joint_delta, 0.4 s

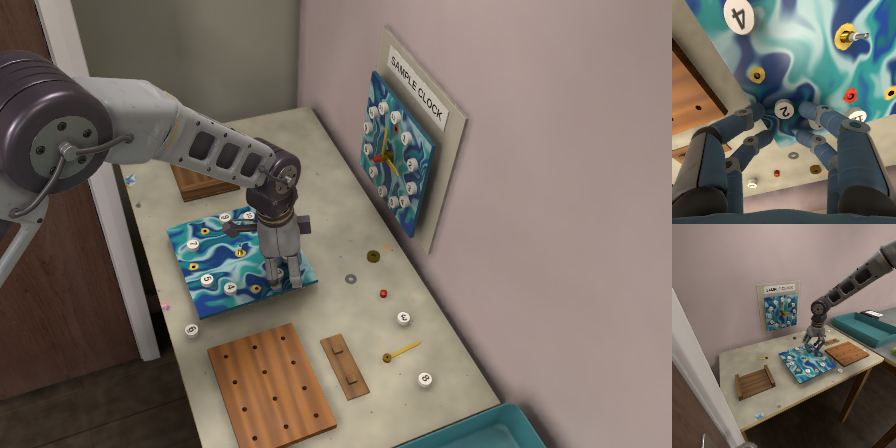R joints -23 42 93 -6 39 -42, 886 236 852, 13 -2 -99, 33 94 3, 37, tips 18 -29 146, 18 25 146, -18 22 146, -18 -22 147. Torso joints 371. Base. Camera 630 -412 1723, 32 60 -73, 91 -40 7

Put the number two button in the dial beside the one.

R500499500500501500492t500505500i500498500m500500500r500500500
